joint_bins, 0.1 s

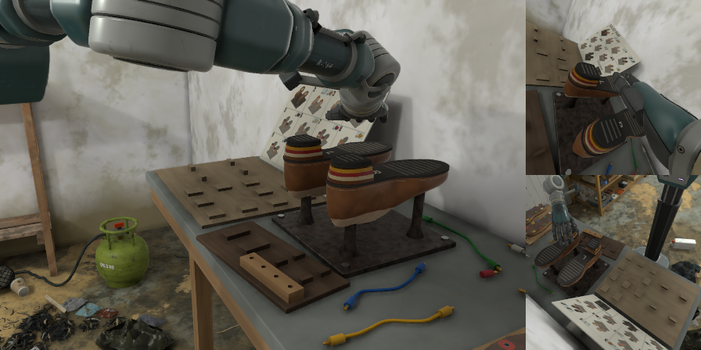R joints 84 76 -96 98 124 -35 -48, 547 -274 1011, 16 20 -97, 66 71 25, 30, tips 55 103 75, 27 143 96, 4 153 102, -18 146 96, -40 123 85. Torso joints 756. Base. Camera 51 -860 1226, 46 83 -32, 87 -49 0

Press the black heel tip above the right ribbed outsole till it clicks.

132 130 119 137 96 147 167 80 128 128 128 128 128 128 128 128 128 128 128 128 128 128 128 128 128 128 128
